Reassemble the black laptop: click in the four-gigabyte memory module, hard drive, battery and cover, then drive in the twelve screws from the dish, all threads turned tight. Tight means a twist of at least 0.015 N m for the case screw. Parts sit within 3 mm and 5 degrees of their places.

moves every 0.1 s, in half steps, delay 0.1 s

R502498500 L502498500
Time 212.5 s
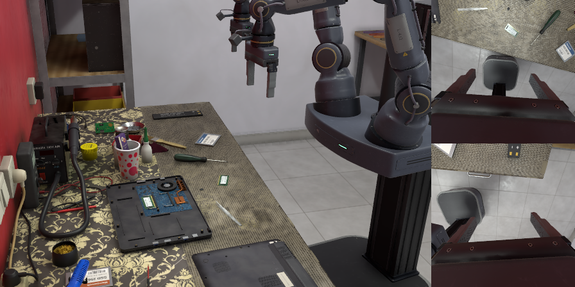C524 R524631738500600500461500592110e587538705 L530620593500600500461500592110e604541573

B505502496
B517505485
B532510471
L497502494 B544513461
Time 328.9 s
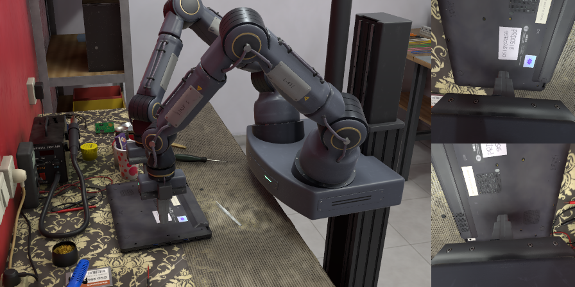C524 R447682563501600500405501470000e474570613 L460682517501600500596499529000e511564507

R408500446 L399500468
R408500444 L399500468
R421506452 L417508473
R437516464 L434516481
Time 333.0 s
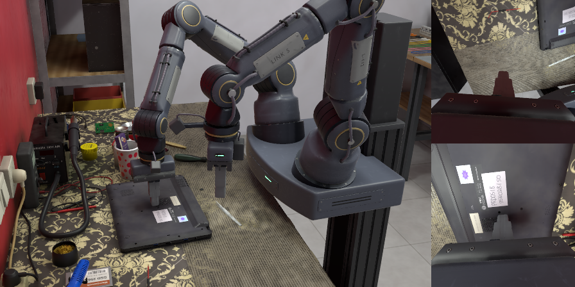C524 R458685546500600500405501470000e476572599 L504637472499600500501500600000e565538497

L582498458500456498500
L563498467500466500500
L536498482500482500500
L513498496498494498500
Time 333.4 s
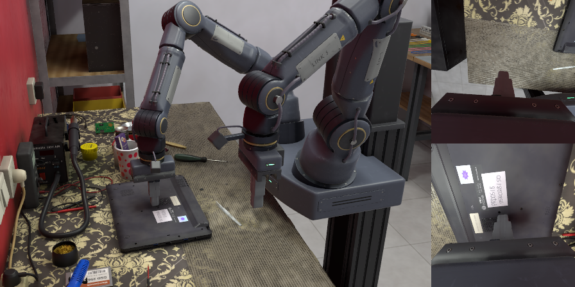C524 R458685546500600500405500470000e476572599 L520637463499600500471499596000e577538498

hold
hold
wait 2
L501498504
R503498504
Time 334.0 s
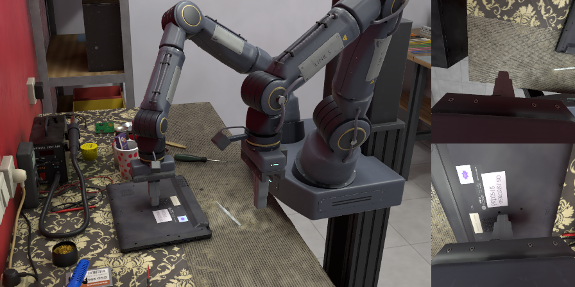C524 R458685546500600500405500470000e476572599 L520636463500600500470501596000e577538498

hold
hold
hold
R500504502
R500510502500502502500
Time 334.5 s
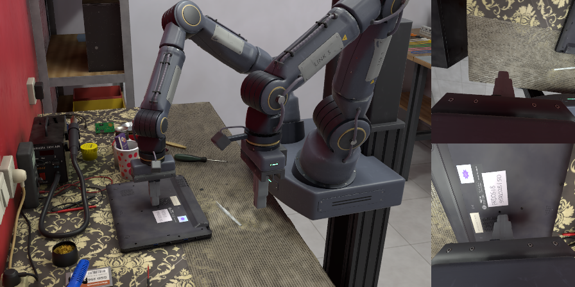C524 R458685546500600500405500470000e476572599 L520636463500600499471501596000e577538498

R502514502
R502514502
R502518502
R502522502
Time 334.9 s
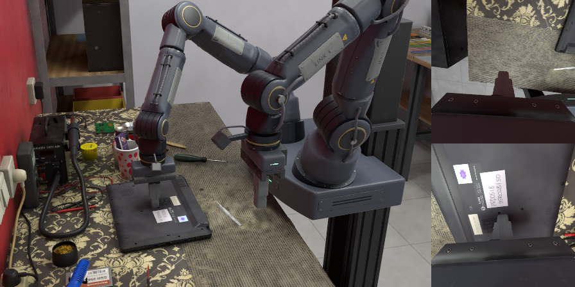C524 R458686546499600500404499471000e476572598 L520636463500600499471501596000e577537498

R502524502
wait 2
R502528502
R502534502
R504536501
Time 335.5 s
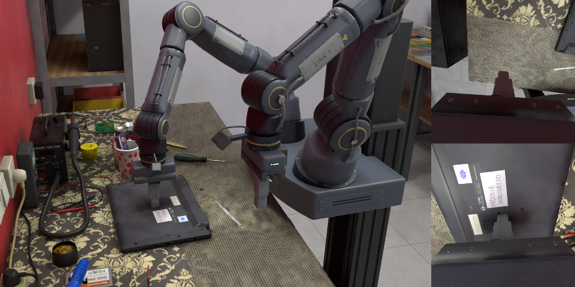C524 R458686546499600500404499471000e476573598 L520636463500600499471501596000e577538498

R502540502
R502542502
R502544502
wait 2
R504512501
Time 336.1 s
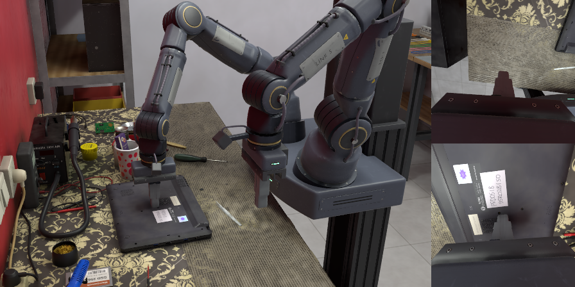C524 R458687546499600500404499471000e476573598 L521636463500600499471501596000e577538498

R504476501
R504434501
R502402502
R505396503
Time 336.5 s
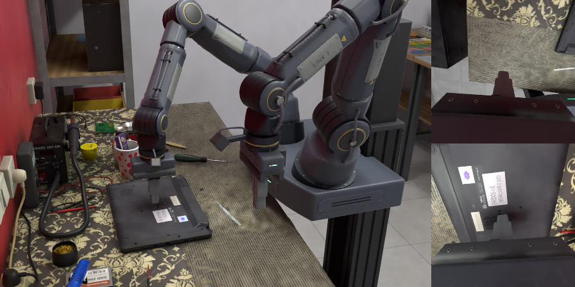C524 R458678546500600500404500471000e480566602 L520636463500600500470501596000e578538498

R502396502
R500398502
R500402502
R502416502
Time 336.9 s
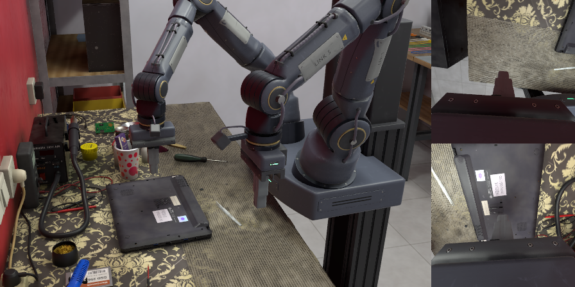C524 R458656546499600500404499471000e486556609 L520636463500600500471501596000e577538498

R502434502
R500466502
hold
hold
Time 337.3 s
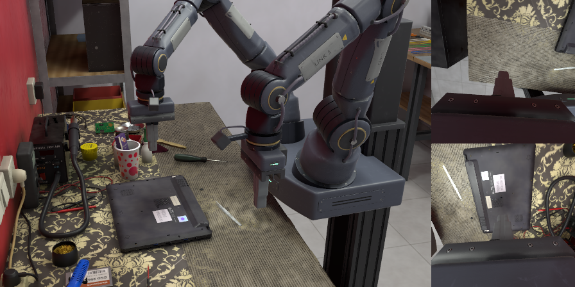C524 R458644546500600500404500471000e489554611 L520636463500600499471501596000e577538498

R502500502
B500499500
B498492498
B494479495
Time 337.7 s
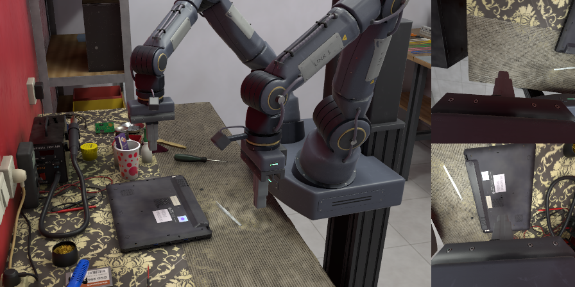C524 R458644547500600501404500471000e489554612 L520637463500600500471500596000e577538500

B489465492
B486455490
B484447488
B483445487
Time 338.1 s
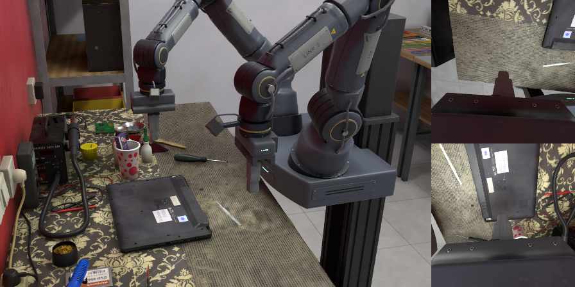C524 R457644571500600500403500474000e490553634 L516636485500600499474501596000e575538519

B484447488
B485452489
B489464491
B493476494
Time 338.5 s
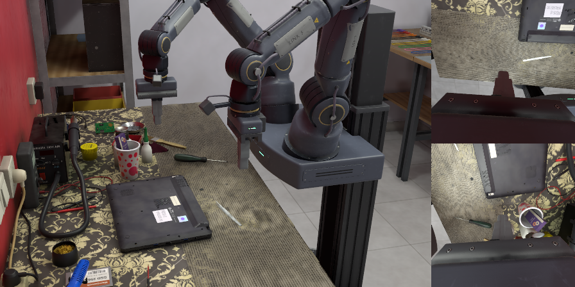C524 R457644596500600500403500477000e492554658 L513636509500600499477501597000e573538540

hold
hold
hold
hold
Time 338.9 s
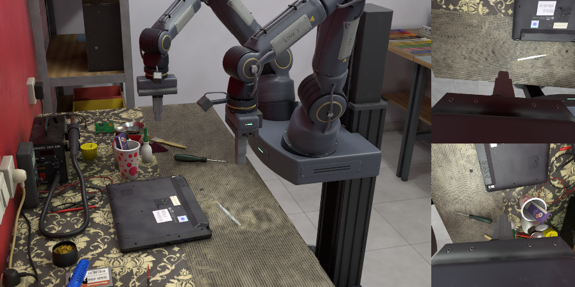C524 R457644598500600500403500477000e492554660 L513637510500600500477501597000e573538542

hold
hold
hold
R499500506500504500540
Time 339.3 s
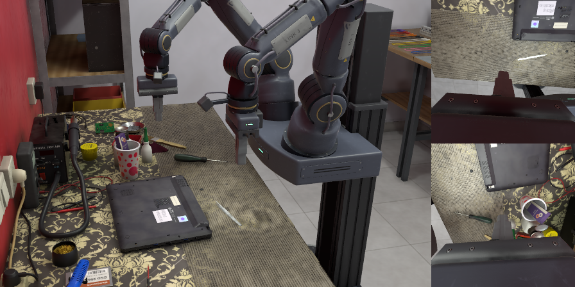C524 R457644598500600500403500478000e492554660 L513636511500600499477501597000e573538542

R490510536500518500540
R479524570500536500540
R471532594500548500540
R470534600500554500540
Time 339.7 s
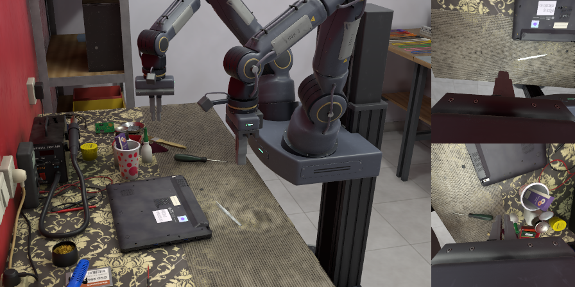C524 R453649610500600501400500500019e493553666 L513636511500600500477501597000e573538542

R468534603498556500540
R468534601498554500540
R467536605500556500540
R468534601500556500540
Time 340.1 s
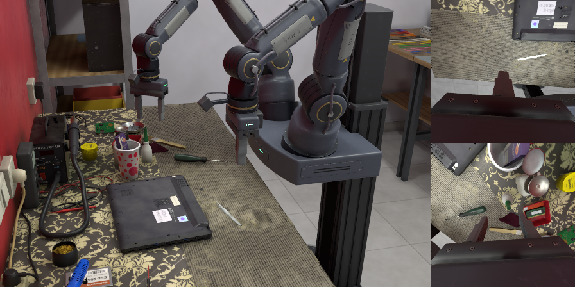C524 R445657633500600500409500541077e493552675 L513636511500600499477501597000e573538542

R468534601500554500533
R468536603502554500500
R468534601502554500500
R468534599500554502500
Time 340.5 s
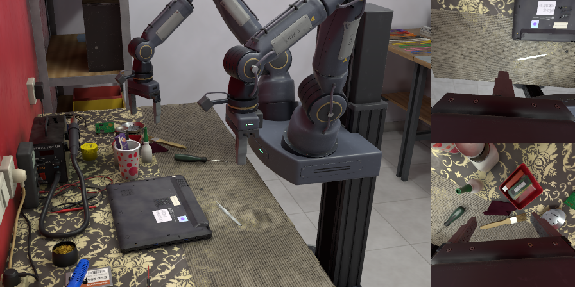C524 R438664655501600500434500575110e491555681 L513636511500600499477501597000e573538542

R468534601500554502500
R468534603500554500500
R468536603500554500500
R469534596500548502500
